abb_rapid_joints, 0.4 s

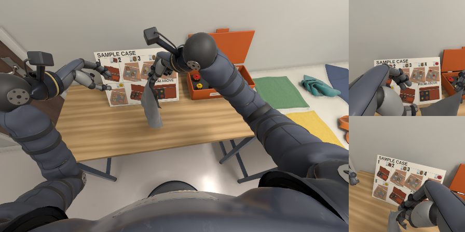R joints 50 20 -42 124 38 -95 77, 486 16 1192, 0 53 -85, 100 0 0, 0, tips 15 43 124, 25 48 125, 6 48 125, -10 43 56, -22 42 51. L joints 23 16 6 137 42 -99 45, 479 164 1209, 21 -63 -75, -98 -13 -16, 36, tips 15 -21 125, 24 -73 125, 6 -73 125, -10 -40 66, -22 -39 59. Torso joints 829. Base. Head -8 58. Camera 118 -9 1526, 52 -7 -85, -14 -99 0
T_ROB_R: MoveAbsJ [50.4,19.5,-42.0,124.1,38.1,-95.1,76.7], vmax, fine, tool0;
T_ROB_R: g_MoveTo 0.0;
T_ROB_R: Set_thumb [15.3,43.0,124.0];
T_ROB_R: Set_index [24.8,48.2,125.1];
T_ROB_R: Set_middle [6.4,48.0,125.1];
T_ROB_R: Set_ring [-10.0,43.1,55.7];
T_ROB_R: Set_little [-22.0,41.8,50.9];
T_ROB_L: MoveAbsJ [23.2,15.8,6.5,137.0,42.3,-99.1,44.6], vmax, fine, tool0;
T_ROB_L: g_MoveTo 36.5;
T_ROB_L: Set_thumb [15.0,-21.3,124.5];
T_ROB_L: Set_index [23.8,-72.8,125.0];
T_ROB_L: Set_middle [6.0,-72.8,125.0];
T_ROB_L: Set_ring [-9.8,-40.0,65.9];
T_ROB_L: Set_little [-21.5,-39.2,59.4];
Set_torso [828.8];
Set_base [0.0,0.0,0.0];
Set_head [-7.9,58.1];

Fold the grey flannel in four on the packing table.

T_ROB_R: MoveAbsJ [50.4,19.5,-42.0,124.1,38.2,-95.1,76.7], vmax, fine, tool0;
T_ROB_R: Set_thumb [21.3,82.8,98.7];
T_ROB_R: Set_index [16.1,27.8,114.5];
T_ROB_R: Set_middle [3.4,27.9,111.3];
T_ROB_R: Set_ring [-10.4,42.6,55.8];
T_ROB_R: Set_little [-21.3,41.2,51.1];
T_ROB_L: g_MoveTo 36.4;
T_ROB_L: Set_thumb [14.8,-20.8,124.2];
T_ROB_L: Set_index [23.5,-73.6,125.5];
T_ROB_L: Set_middle [5.8,-72.9,125.3];
T_ROB_L: Set_ring [-9.8,-39.9,65.8];
T_ROB_L: Set_little [-21.3,-39.2,59.4];
